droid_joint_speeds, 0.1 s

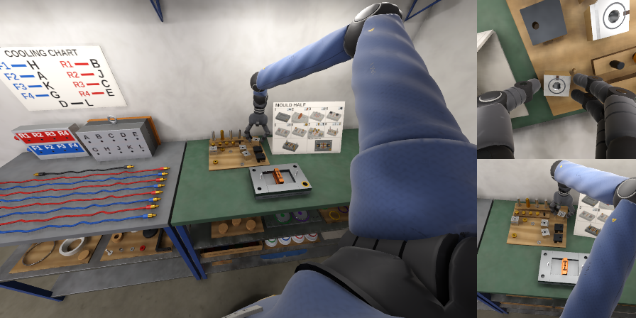R joints -57 138 30 83 -55 27 77, 851 -536 47, 1 1 -100, 64 77 2, 54, tips 0 -39 176, 15 37 178, -15 37 178. Torso joints 664. Base. Head -27 40. Camera 133 -46 609, 68 -34 -65, -45 -89 0

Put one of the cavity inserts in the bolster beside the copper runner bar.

[-0.01, 0.00, 0.00, -0.01, 0.00, 0.00, 0.00, 0.65, 0.000, 0.021, 0.000, 0.000, -0.021, 0.000, 0.000, -0.021, 0.000, -0.001, 0.000, 0.000, 0.00, 0.00, 0.00]
